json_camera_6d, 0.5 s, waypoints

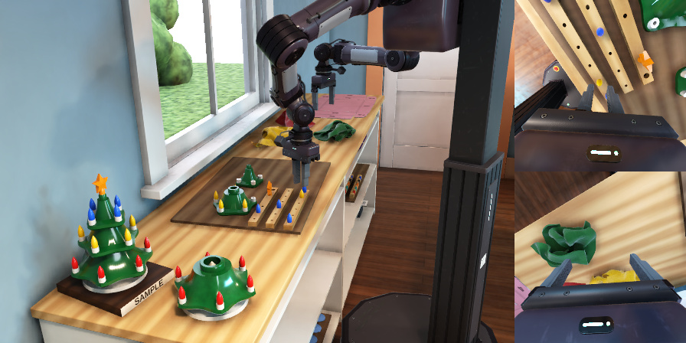R 271 -274 2010, 4 94 35, -64 30 -71, 110. L 130 28 1468, 4 94 35, -63 -25 74, 24. Base. Camera 626, -4 -94 -35
{"right": {"position": [0.271, -0.274, 2.010], "rotation": [0.766, 0.194, -0.612, -0.641, 0.296, -0.708], "gripper": 0.110}, "left": {"position": [0.130, 0.028, 1.468], "rotation": [-0.777, 0.249, -0.578, -0.629, -0.251, 0.736], "gripper": 0.024}, "base": [0.000, 0.000, 0.000]}

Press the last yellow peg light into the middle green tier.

{"right": {"position": [0.271, -0.274, 2.009], "rotation": [0.766, 0.195, -0.612, -0.641, 0.296, -0.708], "gripper": 0.110}, "left": {"position": [0.133, 0.038, 1.472], "rotation": [-0.783, 0.249, -0.570, -0.621, -0.251, 0.743], "gripper": 0.024}, "base": [0.000, 0.000, 0.000]}
